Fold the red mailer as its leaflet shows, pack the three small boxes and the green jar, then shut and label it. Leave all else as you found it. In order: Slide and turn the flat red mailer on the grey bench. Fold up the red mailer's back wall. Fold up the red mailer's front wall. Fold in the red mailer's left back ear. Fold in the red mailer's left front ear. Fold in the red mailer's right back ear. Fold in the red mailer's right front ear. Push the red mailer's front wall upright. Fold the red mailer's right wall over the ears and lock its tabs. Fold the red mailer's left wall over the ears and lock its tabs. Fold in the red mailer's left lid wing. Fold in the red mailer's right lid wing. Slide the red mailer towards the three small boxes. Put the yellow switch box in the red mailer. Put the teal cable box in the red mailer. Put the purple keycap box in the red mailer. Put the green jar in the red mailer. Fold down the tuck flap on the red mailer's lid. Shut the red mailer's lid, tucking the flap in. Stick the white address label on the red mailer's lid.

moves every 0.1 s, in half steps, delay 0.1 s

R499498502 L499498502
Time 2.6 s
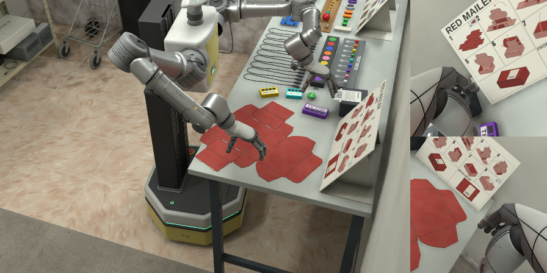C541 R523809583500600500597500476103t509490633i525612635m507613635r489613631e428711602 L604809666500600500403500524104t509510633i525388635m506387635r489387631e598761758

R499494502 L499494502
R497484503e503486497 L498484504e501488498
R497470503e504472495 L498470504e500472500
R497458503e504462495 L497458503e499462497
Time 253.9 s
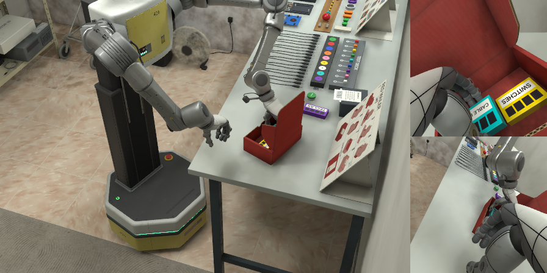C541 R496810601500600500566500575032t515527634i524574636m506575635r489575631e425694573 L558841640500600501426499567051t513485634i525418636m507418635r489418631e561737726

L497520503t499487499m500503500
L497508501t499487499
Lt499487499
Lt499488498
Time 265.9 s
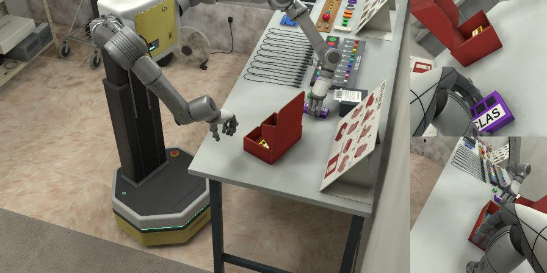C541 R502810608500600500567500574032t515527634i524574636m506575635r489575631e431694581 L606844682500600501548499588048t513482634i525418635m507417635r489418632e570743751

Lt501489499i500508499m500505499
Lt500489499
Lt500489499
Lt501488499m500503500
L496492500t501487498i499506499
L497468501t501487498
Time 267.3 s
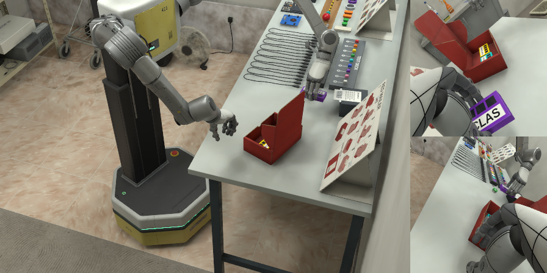C541 R502810608500600500567500574032t515527634i524574636m506575635r489575631e431694581 L600821685500600500546500589047t513482634i525419635m507419635r489419631e570723763

L468488504500486500500t500488498
L466488503500482500500t500488498
L464488503499478502500t500488499
L462490502499474502500t500488499
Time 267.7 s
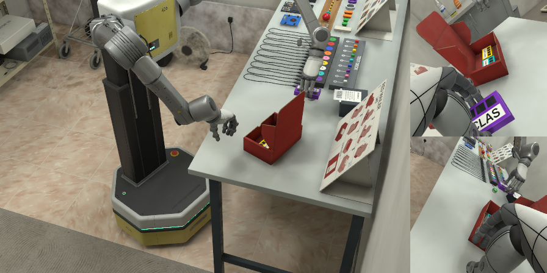C541 R502810608500600500567500574032t515527634i524574636m506575635r489575631e431694581 L594820686500600500535500594047t513482634i525419635m507419635r489419631e568719769

L462490502500472500500t500488499
L462490497500470500500t500488498
L460492497500468500500t500488498
L460492497500466500500t500488498
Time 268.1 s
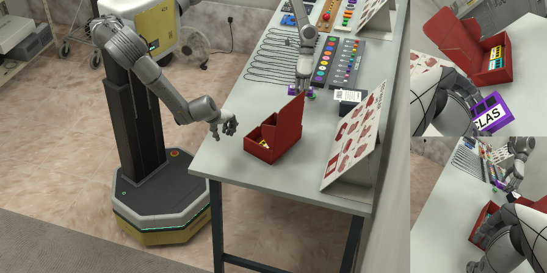C541 R502810608500600500567500574032t515527634i524574636m506575635r489575631e431694581 L585818685500600500510500599047t513482634i525419635m507419635r489419631e567714774

L460492497500466500500t500488498
L461492495500466500500t500488498r500502500
L462494493500464500500t500488498
L464494492500466500500t500488498
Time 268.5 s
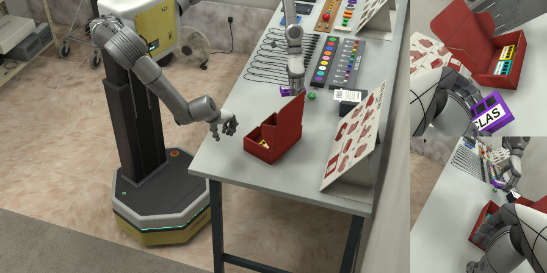C541 R502810608500600500567500574032t515527634i524574636m506575635r489575631e431694581 L577817684499600500483500598047t513482634i525419635m507419635r489419632e565709774

L465494490500466500500t500488499e502490479
L465496490501468498500t500488499r500503499e504500484
L465496490501470498500t500488499e505510487
L468496489500472500500t500488498e506516485
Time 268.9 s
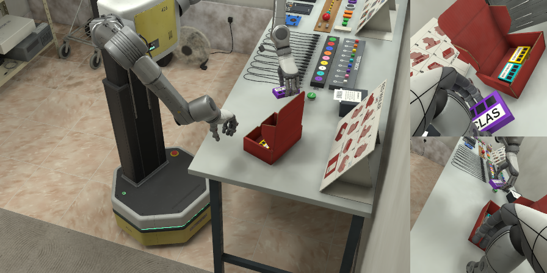C541 R502810608500600500567500574032t515527634i524574636m506575635r489575631e431694581 L571817682500600500461500592047t513482634i525419635m507419635r489419631e566708771

L470498488500474500500t500488498r500502500e508520481
L472498484501478498500t500488498e509524482
L473496480501482498500t500488498e509528482
L475498477500484500500t500488498e510528476
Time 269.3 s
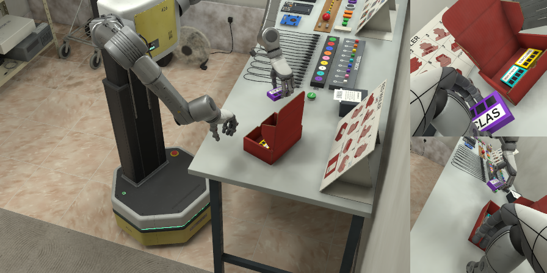C541 R502810608500600500567500574032t515527634i524574636m506575635r489575631e431694581 L564816679500600500443499582047t513482634i525419635m507419635r489419632e567713769

L474500470500486500500t500488498
L472500458500488500500t500488499
L471500445500488500500t500488499
L470502436500488500500t500488499
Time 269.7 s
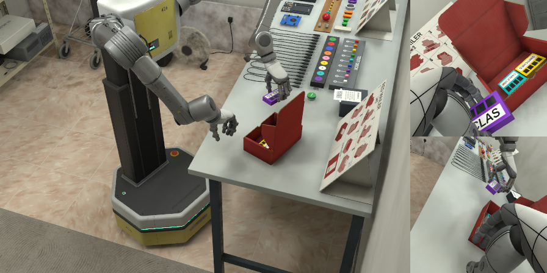C541 R502810608500600500567500574032t515527634i524574636m506575635r489575631e431694581 L559817670499600501435499576047t513482634i525419635m507419635r489419632e570716758

L469502429499490497500t500488498e503512408
L468502424499492497500t500488498e496510399
L468502420500492500500t500488498e493510402
L469504418500492500500t499488498e485512399
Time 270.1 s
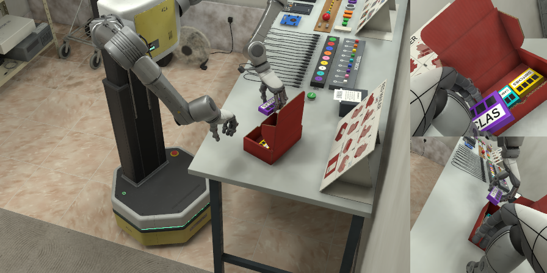C541 R502810608500600500567500574032t515527634i524574636m506575635r489575631e431694581 L553818655499600500430499572047t513482634i525419635m507419635r489419632e569719737

L472504421498494499500t499488498
L481500451t499488498
Lt499488498
Lt499488498
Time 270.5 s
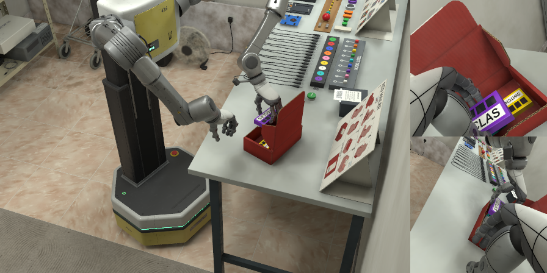C541 R502810608500600500567500574032t515527634i524574636m506575635r489575631e431694581 L548819641499600500428499569047t513482634i525419635m507419635r489419632e567720726

L500498504t499488498
L504502500500498500500t499488499
L524520484t499488499
L543542474500496500500t499488499
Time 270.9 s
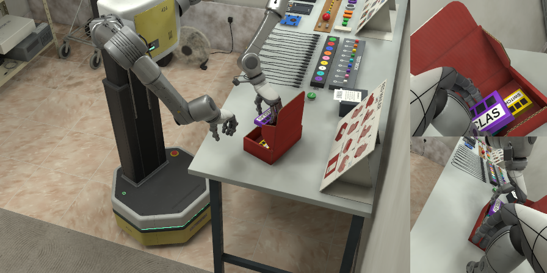C541 R502810608500600500567500574032t515527634i524574636m506575635r489575631e431694581 L550820641499600500427499568047t513482634i525419635m507419635r489419632e567722725

L544566488t499488498e499550487
L530580506t499488498e500560494
L515562511t499488498
L503536508t499488498
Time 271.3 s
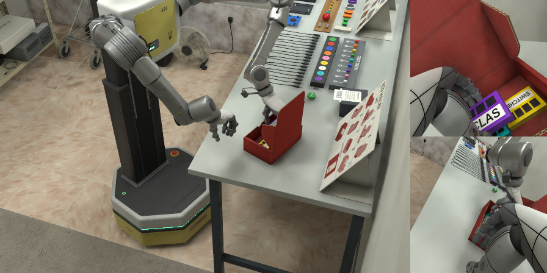C541 R502810608500600500567500574032t515527634i524574636m506575635r489575631e431694581 L558835639499600501426499567047t513482634i525419635m507419635r489419632e567733724

L497514503t499488498
Lt499488498
Lt499488498
Lt499488498
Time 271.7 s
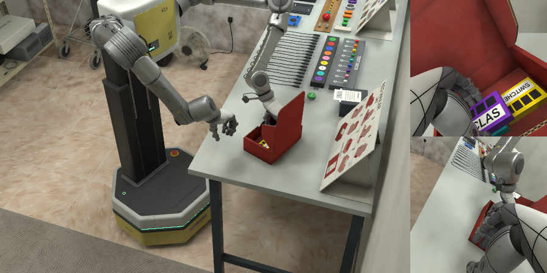C541 R502810608500600500567500574032t515527634i524574636m506575635r489575631e431694581 L558838639499600500426499567047t513482634i525419635m507419635r489419632e567735724

Lt499488498
Lt499488498
L500498504t499488499
Lt499488499
L501498503t499488499
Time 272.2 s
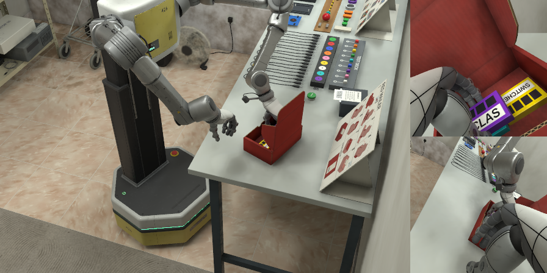C541 R502810608500600500567500574032t515527634i524574636m506575635r489575631e431694581 L558838639499600500426499567047t513482634i525419635m507419635r489419632e567735724

Lt499488498
Lt499488498
Lt499488498
Lt499494500i500503500m500502500r500501500
Lt500500501i500501500m500501500r500501500
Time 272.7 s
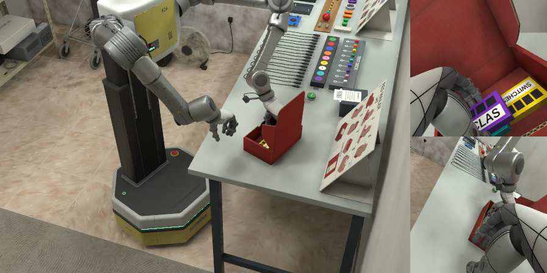C541 R502810608500600500567500574032t515527634i524574636m506575635r489575631e431694581 L558838639499600500426499567048t513483634i525419635m507418635r489419632e567735724

Lt500501500i500499500m500499500r500499500
hold
Lt500500499i500498500m500498500r500498500
Lt500501500m500498500r500498500
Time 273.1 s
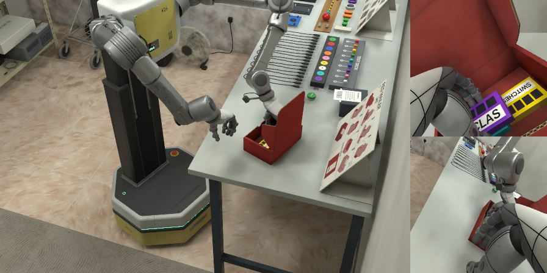C541 R502810608500600500567500574032t515527634i524574636m506575635r489575631e431694581 L558838639499600500426499567051t513485634i525418635m507417636r489417632e567735724

Lt499504500i500495500m500495500r500495500
Lt499504500i500494500m500494500r500493500
Lt500502500
hold
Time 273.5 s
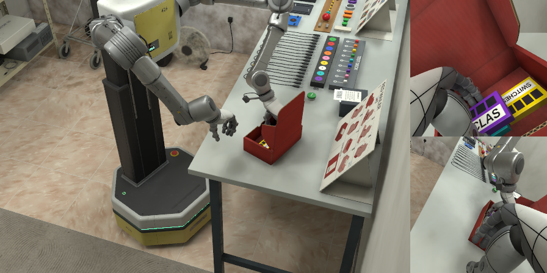C541 R502810608500600500567500574032t515527634i524574636m506575635r489575631e431694581 L558838639499600500426499567060t512488634i525412635m507412636r489412632e567735724

hold
hold
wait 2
L497474501
L496450500
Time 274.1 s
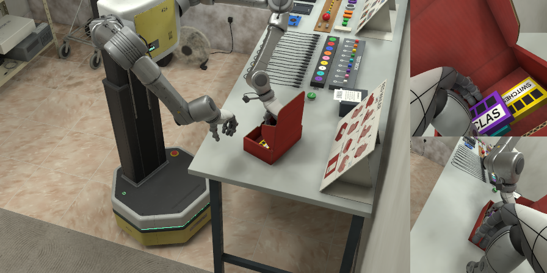C541 R502810608500600500567500574032t515527634i524574636m506575635r489575631e431694581 L558836639499600500426499567061t512488634i525411635m507411636r489410632e567733724

L485438494e496452490
L474442489
L480464492
L493488497
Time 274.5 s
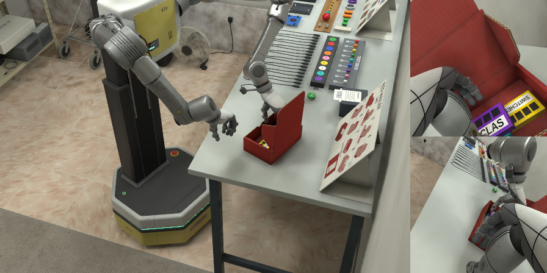C541 R502810608500600500567500574032t515527634i524574636m506575635r489575631e431694581 L554825638499600500426500567061t512488634i525411635m507411636r489410632e567725723

hold
hold
L479484520t500501500i500499500m500499500r500499500
L460468535t499504500i500495500m500496500r500496500
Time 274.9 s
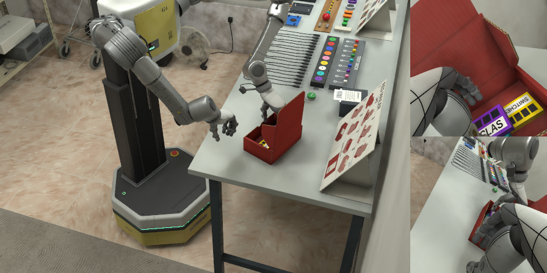C541 R502810608500600500567500574032t515527634i524574636m506575635r489575631e431694581 L552823640499600500426500567062t512488634i525411635m507410636r489409632e567724724

L463468543
L478478547i500497500e505482526
L498488551e505486535
L515492558e507492551
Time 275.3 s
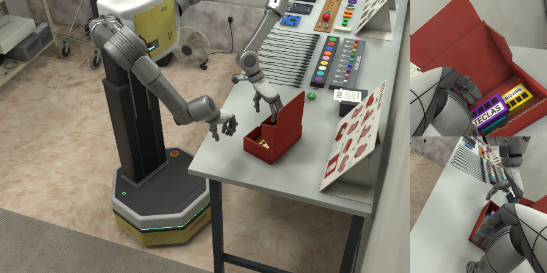C541 R502810608500600500567500574032t515527634i524574636m506575635r489575631e431694581 L549818649500600500426500567069t512492634i525407635m507407636r489406632e568720731

L526494569e508494566
L531496578e508488577
L534496581
L538496582
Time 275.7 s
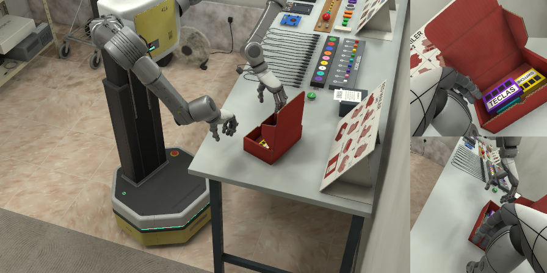C541 R502810608500600500567500574032t515527634i524574636m506575635r489575631e431694581 L556818667499600500426500567069t512492634i525407635m507407636r489406632e570718749

L541498579
L542500576e490490578
L541500569
L544498561
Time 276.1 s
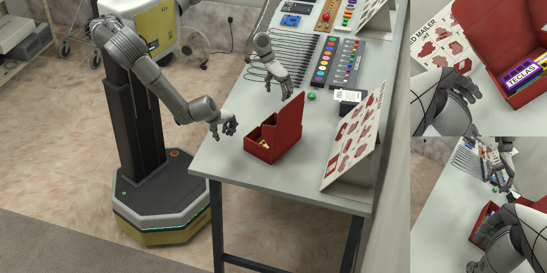C541 R502810608500600500567500574032t515527634i524574636m506575635r489575631e431694581 L565818681499600500426500567069t512492634i525407635m507407636r489406632e568716768

L549500559501498498500e485502569
L556502558e483504562
L562502555500498500500e482498553
L565502553500496500500
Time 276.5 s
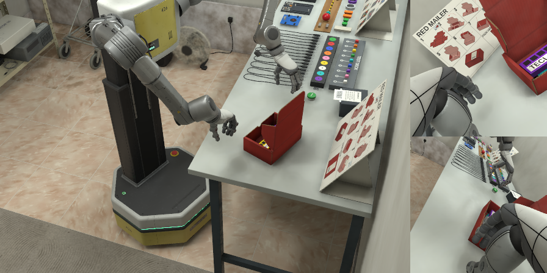C541 R502810608500600500567500574032t515527634i524574636m506575635r489575631e431694581 L577818694500600500425500567069t512492634i525407635m507407636r489406632e564716783

L570502550500496500500
L574504547500496500500
L577506544500496500500
L581506544501494498500
